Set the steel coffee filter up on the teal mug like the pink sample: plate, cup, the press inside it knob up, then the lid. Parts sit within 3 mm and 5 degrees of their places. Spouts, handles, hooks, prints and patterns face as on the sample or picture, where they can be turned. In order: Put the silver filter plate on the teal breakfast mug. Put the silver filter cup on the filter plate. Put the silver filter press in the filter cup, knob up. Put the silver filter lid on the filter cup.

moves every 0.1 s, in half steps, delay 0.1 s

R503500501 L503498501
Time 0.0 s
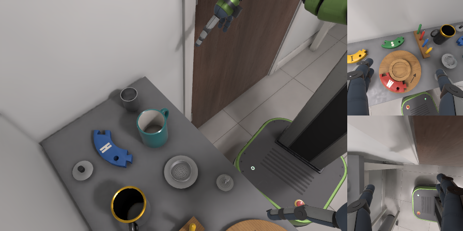C560 R528646416468595498562523575126t500425646i512574647m488574647e606582361 L550610251449583475462504592126t500575645i512426647m488426647e654584297

R503504501 L503504501
R503518501e500518500 L503516501e500518500
R501536502e500536500 L503536501e500536500
R501554502e500552500 L501554502e500552500
R500562500e501556502 L501562502e501556502
R502562499e500556500 L501562502e501556502
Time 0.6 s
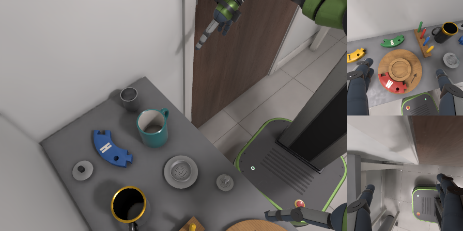C560 R528652416468595498562523575126t500425646i512574647m488574647e606589361 L551616251449583475462504592126t500575645i512426647m488426647e654591297

R503558501e500554500 L503560501e501554502
R503552501e500552500 L503552501e500552500
R503546501e500552500 L503546501e499552498
R501536502e502550499 L503534501e496550497
hold
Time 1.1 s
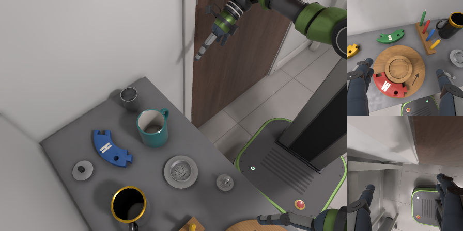C560 R528664416468595498562523575126t500425646i512574647m488574647e606600361 L551628251449583475462504592126t500575645i512426647m488426647e654602297

hold
hold
hold
hold
R501472497t500506500i500494500m500494500
R498442492t500512500i500488500m500488500
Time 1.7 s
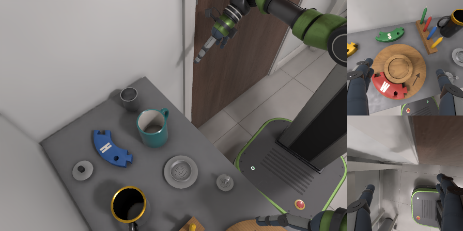C560 R528666416468595498562523575126t500425646i512574647m488574647e606602361 L551630251449583475462504592126t500575645i512426647m488426647e654604297

R486414471501496497500i500489500m500489500
R475406446501494497500t500501500i500501500m500501500
R459420418502490495500t500504501i500497501m500497501
R449442396501488493500t500501500i500500499m500500499
R443464383501486493500t500506500i500495500m500495500
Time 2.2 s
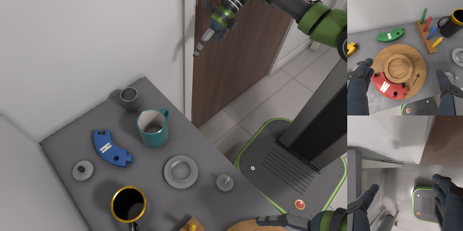C560 R523650406471596498560520578111t500436646i512564648m488564648e614601363 L551630251449583475462504592126t500575645i512426647m488426647e654604297

R439474379501486493500t500507500i500494500m500494500
R435478376501486493500t500509501i500493501m500493501
R435480376501484493500t500499500i500500499m500500499
R439480374501484493500t500496499i500502499m500502499
R442480372503484492500
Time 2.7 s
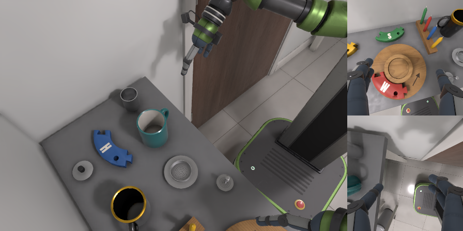C560 R510644380477597497552514584098t500443647i512558647m488558647e615603380 L551630251449583475462504592126t500575645i512426647m488426647e654604297

R450480369502484490500
R455478366502484490500
R466478366502484490500
R476476363502482490500
R488474362501480488500
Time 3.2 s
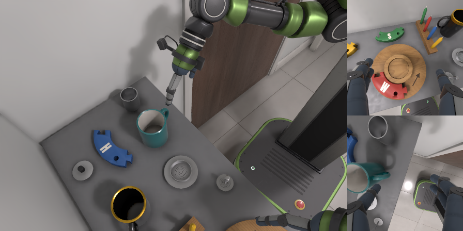C560 R500640352485599498543509590104t500439646i512560647m488560647e597606386 L550630251449583475462504592126t500575645i512426647m488426647e654604297

R496472360501480488500
R506472362501480488500
R512476362503480488500
R516488364503480488500
R517506371503482488500
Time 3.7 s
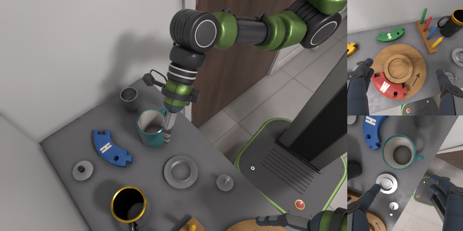C560 R500635323494600499530503595104t500439646i512560646m488560646e580606378 L550630251450583475462504592126t500575645i512426647m488426647e654604297

R515542391502484490500
R513572419501488493500
R509586454
R506576480
R502550495
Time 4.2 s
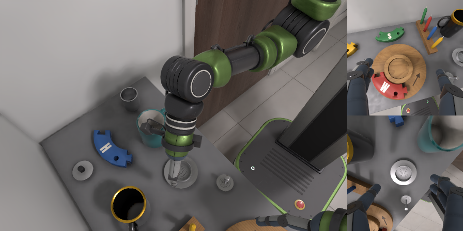C560 R503646303500600501521499598104t500439646i512560646m488560646e574604372 L550630251449583475462504592126t500575645i512426647m488426647e654604297

hold
hold
hold
R503498501
hold
hold
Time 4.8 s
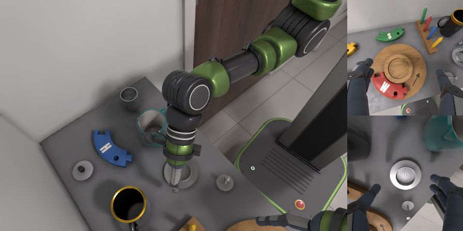C560 R503651303500600500521500598104t500439646i512560646m488560646e575605373 L551630251449583475462504592126t500575645i512426647m488426647e654604297

hold
R504496503
hold
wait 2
R501522502
R501546502
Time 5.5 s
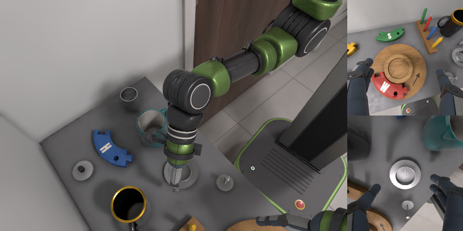C560 R503651303500600500521500598104t500439646i512560646m488560646e575605373 L551630251449583475462504592126t500575645i512426647m488426647e654604297

R501564502
R501564502
R501552502
R501540502
R503524501
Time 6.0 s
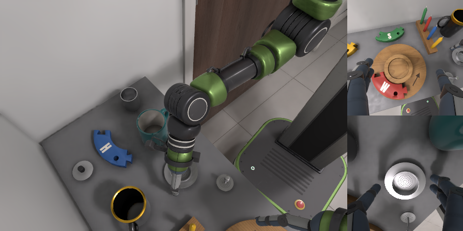C560 R502663303500600500521500598104t500439646i512560646m488560646e575605373 L550630251449583475462504592126t500575645i512426647m488426647e654604297

hold
hold
Rt500504500i500495500m500495500
Rt500512500i500488500m500488500
Rt500506500i500499500m500499500
Rt500504500i500497500m500497500
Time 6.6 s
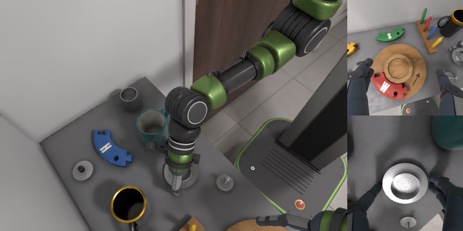C560 R503665303500600500521500598090t500446646i512553647m488553647e575605373 L551630251449583475462504592126t500575645i512426647m488426647e654604297

Rt500507501i500494501m500494501
Rt500509500i500490500m500490500
hold
Rt500509500i500492500
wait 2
R501474502
R501446502
R500408504498498501500
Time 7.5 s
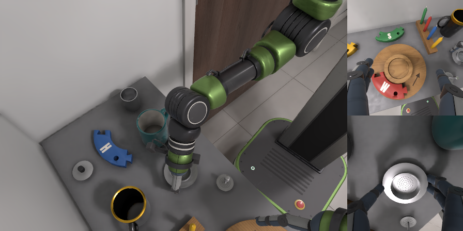C560 R503663303500600500521500598087t500448645i512552647m488551646e575605373 L550630251449583475462504592126t500575645i512426647m488426647e654604297

R498384510500494500500
R490376520500486500500
R480384534500476500500
R472414549500466500500
R465444556502460499500
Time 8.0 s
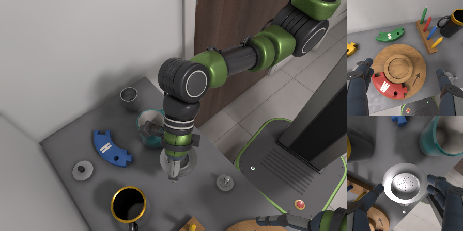C560 R500640307499600500512500599087t500448645i512552647m488551646e572604372 L551630251449583475462504592126t500575645i512426647m488426647e654604297

R467474553502462499500
R475490541502470499500
R488498526500482500500
hold
R500498504501496502500
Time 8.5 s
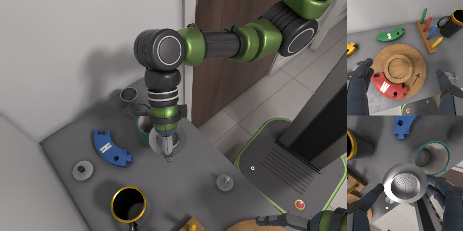C560 R495636316499600500490500599087t500448645i512552647m488551646e567603372 L550630251449583475462504592126t500575645i512426647m488426647e654604297

hold
hold
hold
R490498516
R478498533
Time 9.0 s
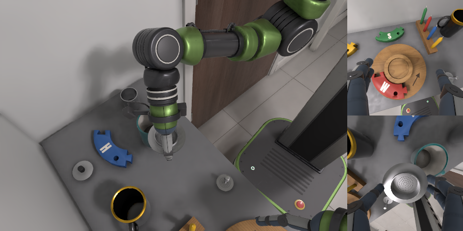C560 R494636317499600500488499599087t500448645i512552647m488551646e567603372 L550630251449583475462504592126t500575645i512426647m488426647e654604297

R466498549
R459498559
R456500561
R458502557503500501500
R469512543
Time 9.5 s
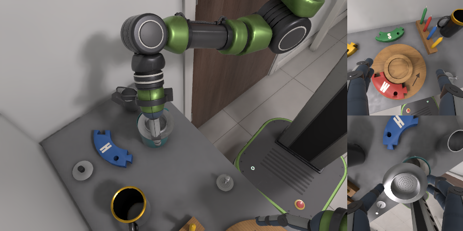C560 R485636328499600500488499599087t500448645i512552647m488551646e563602374 L550630251449583475462504592126t500575645i512426647m488426647e654604297

R482520528
R493524514
R500520504
R503518501
R504518500
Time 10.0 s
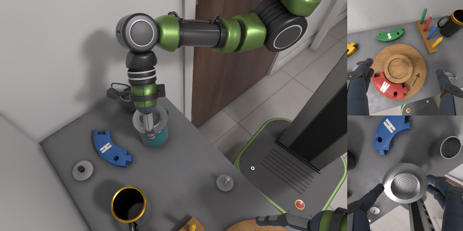C560 R483641331499600501488498599087t500448645i512552647m488551646e562602375 L550630251449583475462504592126t500575645i512426647m488426647e654604297

R503516501
R502512499
hold
R503502501
hold
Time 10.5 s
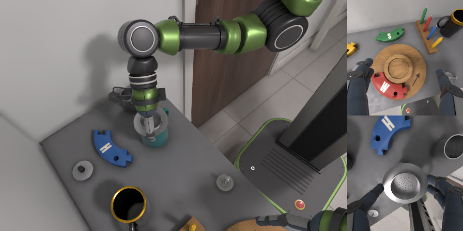C560 R483643331498600501488498599087t500448645i512552647m488551646e563602375 L550630251449583475462504592126t500575645i512426647m488426647e654604297

hold
Rt500505500i500496500m500497500
Rt500501500i500500501m500500501
Rt500498500i500502500m500502500
Rt500497500i500503500m500503500
Rt500496500i500503500m500503500
Rt500495500i500504500m500505500
Rm500504500
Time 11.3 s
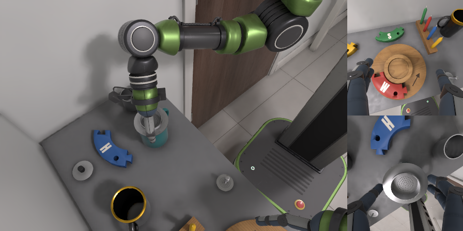C560 R483643332498600501488498599094t500444645i512555647m488555647e563602375 L550630251449583475462504592126t500575645i512426647m488426647e654604297

hold
R502484499
R502458499
R498436505499502503500
R492424517500506509500
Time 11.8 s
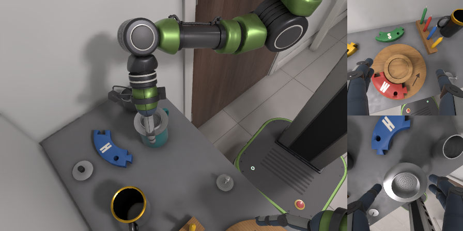C560 R483640331498600501489498599100t500441645i512558647m488558647e562602375 L550630251449583475462504592126t500575645i512426647m488426647e654604297

R483442534500510518500
R472470553500514529500
R463500566499516536500t500509500i500492500m500492500
R457518573502518541500t500512500i500489500m500488500
R454526577500520542500t500512500i500489500m500488500
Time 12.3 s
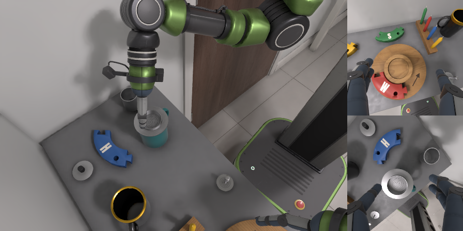C560 R475633342479598502499498600087t500447646i512552647m488552647e567604379 L550630251449583475462504592126t500575645i512426647m488426647e654604297

R452528578501520544500t500512500i500489500m500488500
R455528574500520542500t500503500i500498500m500498500
R460528570502518541500t500506500i500495500m500495500
R467534557502516532500t500503500i500495500m500496500
R478542539502510523500t500504500i500497500m500496500
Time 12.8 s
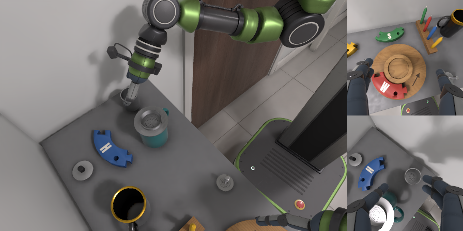C560 R466638356454589506512499599069t500457646i512544647m488543647e578606383 L550630251449583475462504592126t500575645i512426647m488426647e654604297

R490540520501506513500t500501500i500497500
R498526510t500504500i500498500m500498500
Rt500500499m500499500
R503502501t500499500i500499500
Rt500498500
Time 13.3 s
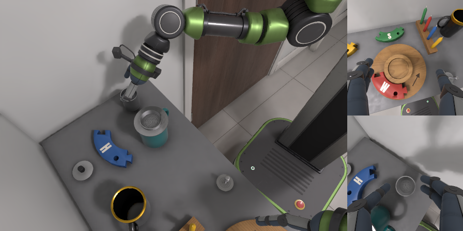C560 R463644360448585509516499599062t500461645i512540647m488540647e581606383 L550630251449583475462504592126t500575645i512426647m488426647e654604297

hold
R502500499
R502516499498500501500
R500534500
R502550499
R503552501
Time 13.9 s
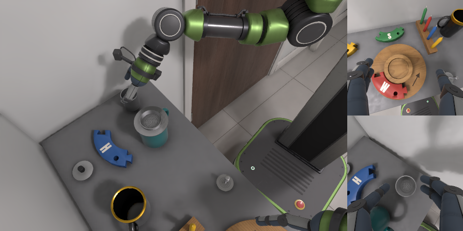C560 R463649360448585508516500599063t500459645i512540647m488540647e581606383 L550630251449583475462504592126t500575645i512426647m488426647e654604297

R503546501
R503536501
R503522501
hold
hold
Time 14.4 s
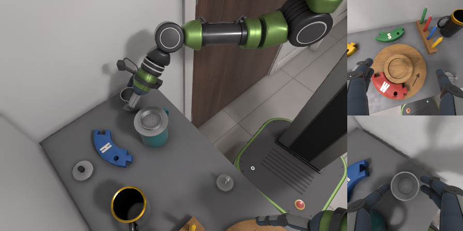C560 R463656360448585508516500599063t500459645i512540647m488540647e581606383 L550630251449583475462504592126t500575645i512426647m488426647e654604297

Rt500504500i500496500m500496500
Rt500512500i500488500m500488500
R502498499t500512500i500488500m500488500
Rt500508500i500493500m500493500
Rt500502499i500499499m500498499
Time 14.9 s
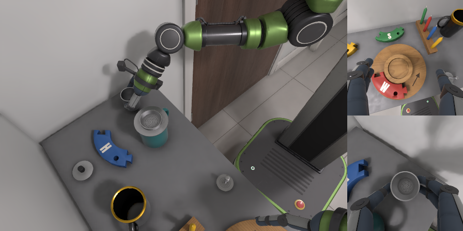C560 R463657360448585508516500599047t500467646i512531647m488532647e581606383 L550630251449583475462504592126t500575645i512426647m488426647e654604297

Rt500507498i500496498m500495498
Rt500510497i500493498m500492498
hold
Rt500511498i500491499m500491499
Rt500510498
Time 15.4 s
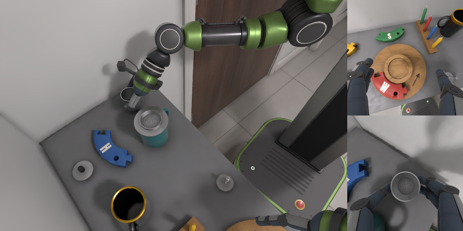C560 R463657360448585508516500599046t500469645i512531646m488532646e581606383 L550630251449583475462504592126t500575645i512426647m488426647e654604297

Rm500490498
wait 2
R503472501
R504446500500498500500
R514412496500490500500
R524398491500480500500
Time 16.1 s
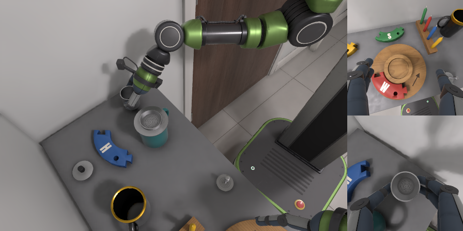C560 R463652360448585508515500599045t500468645i512531647m488532647e582606383 L550630251450583475462504592126t500575645i512426647m488426647e654604297

R537398485502468499500
R546408481502458499500
R549420477501454497500
R549426477501454497500
R542438480501460497500
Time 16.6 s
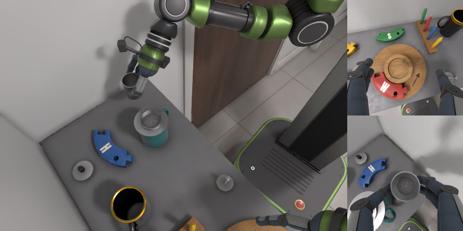C560 R471632356448585495490499599045t500468645i512531647m488532647e582606383 L551630251449583475462504592126t500575645i512426647m488426647e654604297

R534452484501468497500
R523472492
R512486497500490500500
hold
hold
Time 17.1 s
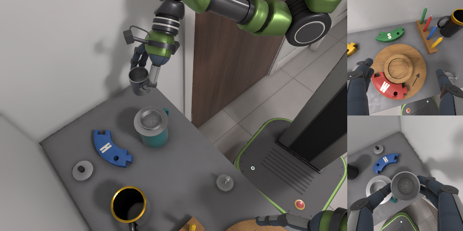C560 R477625353450586486472499596045t500468645i512531647m488532647e581606383 L550630251449583475462504592126t500575645i512426647m488426647e654604297

hold
R510498478
R516498455
R523498432
R528498423
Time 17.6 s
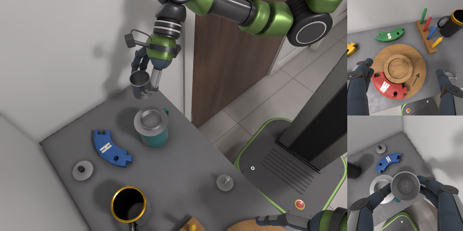C560 R478625347450586486472499596045t500468645i512531647m488532647e582606383 L550630251450583475462504592126t500575645i512426647m488426647e654604297

R528498418500500500500
R528500423
R523510441
R515522462
R509526482
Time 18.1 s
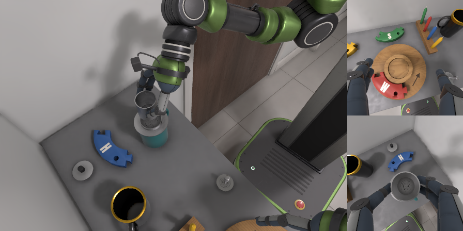C560 R483626332450586487472499596045t500468645i512531647m488532647e584606382 L550630251449583475462504592126t500575645i512426647m488426647e654604297

R504522494
R502518499
R503518501
R503518501
R503518501
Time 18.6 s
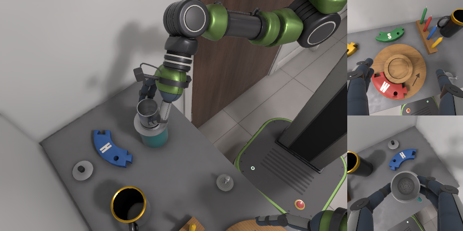C560 R483631332450586486472499596045t500468645i512531647m488532647e585606383 L550630251449583475462504592126t500575645i512426647m488426647e654604297

R503516501
R503514501
hold
hold
hold
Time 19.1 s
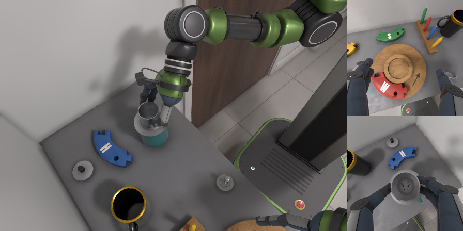C560 R483634332450586486472499596047t500468645i512531647m488532647e586606383 L550630251449583475462504592126t500575645i512426647m488426647e654604297

hold
Rt500505499i500496499m500495499
Rt500501500i500499500m500499500
Rt500499500i500502500m500502500
Rt500497500i500503500m500503500
Rt500496500i500504500m500504500
Rt500495500i500505500m500504500
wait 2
R503486501i500501500
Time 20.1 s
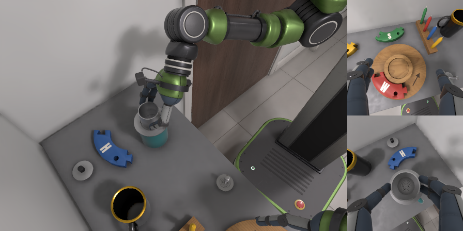C560 R483634332450586486472499596057t500462645i512537647m488537647e586606383 L551630251449583475462504592126t500575645i512426647m488426647e654604297

R503460501
R504436498
R507420497501502497500
R520430486501504493500
R540460472501506488500
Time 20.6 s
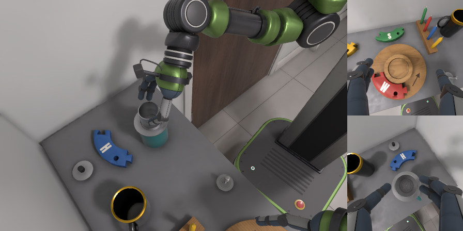C560 R484624331451586487472499596058t500462645i512537647m488537647e583606382 L551630251449583475462504592126t500575645i512426647m488426647e654604297

R562496453502508481500
R582522439503512474500
R594534432503514470500t500508501i500491500m500492500
R599542429503514470500t500512501i500488500m500488500
R601544428503514470500t500512500i500488500m500488500
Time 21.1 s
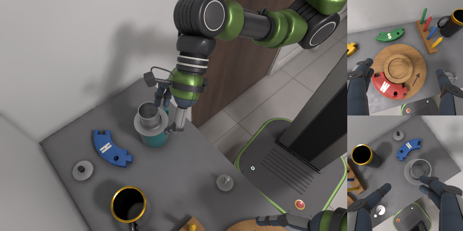C560 R498625320465593492480501598052t500465645i512534647m488534647e585606381 L551630251449583475462504592126t500575645i512426647m488426647e654604297

R600544426503514470500t500512500i500487500m500488500
R600544426504514467500t500511500i500488500m500488500
R600544426504514467500t500504499i500497499m500497499
R597544430503512468500t500503500i500497500m500497500
R592544433502512471500t500502499i500498499m500498499
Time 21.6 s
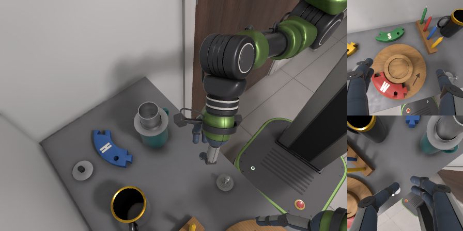C560 R520635305486599498490500600022t500480645i512519647m488520646e585606380 L551630251449583475462504592126t500575645i512426647m488426647e654604297

R575548447502510477500t500506499i500495499m500495499
R550550465501508484500t500501500i500499500m500499500
R527542483t500502500i500498500m500498500
R513526494t500499501m500499501
Rt500502500m500499500
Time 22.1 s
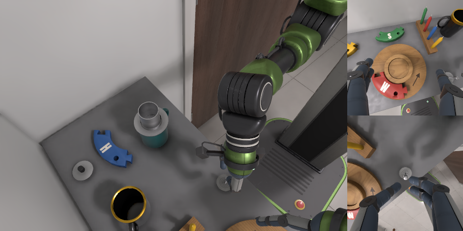C560 R532645296500600500497500600016t500483645i512517646m488517646e586606379 L551630251449583475462504592126t500575645i512426647m488426647e654604297

Rt500500501
hold
Rt500499500
R501500502
R501514502
R500530504
R500540504
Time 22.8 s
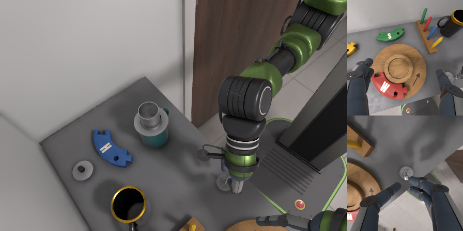C560 R533648296500600500497500600016t500483645i512516646m488516646e586606380 L551630251449583475462504592126t500575645i512426647m488426647e654604297

R501540502
R501534502
R503526501
R501516502
hold
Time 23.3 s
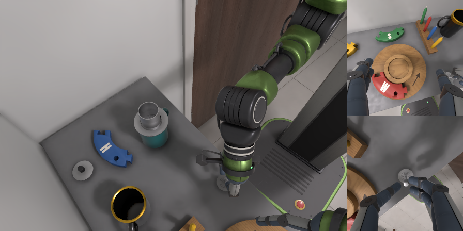C560 R533655296500600500497500600016t500483645i512516646m488516646e587606380 L551630251449583475462504592126t500575645i512426647m488426647e654604297

hold
Rt500504500i500497500m500497500
Ri500496500m500496500
Rt500504500
Rt500505500i500496500m500496500
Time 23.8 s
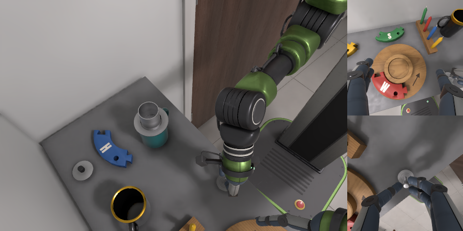C560 R532655296500600500496500600009t500486645i512513646m488513646e587606380 L551630251449583475462504592126t500575645i512426647m488426647e654604297

Ri500496500m500496500
Rt500505500i500496500m500496500
Rt500499500i500496500m500499500
Rt500502499i500499500
Rt500505497i500498498m500497498
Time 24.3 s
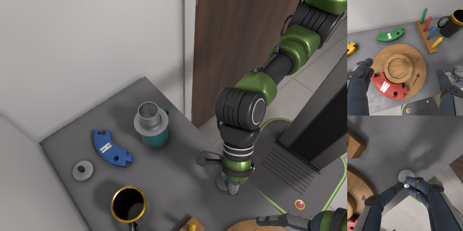C560 R532655296500600500497500600004t500489646i512509647m488511647e587606380 L551630251449583475462504592126t500575645i512426647m488426647e654604297

Rt500509496i500496498m500495498
Rt500507497i500496498
hold
Rm500495498
Rm500494498
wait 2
R503478501t500506498
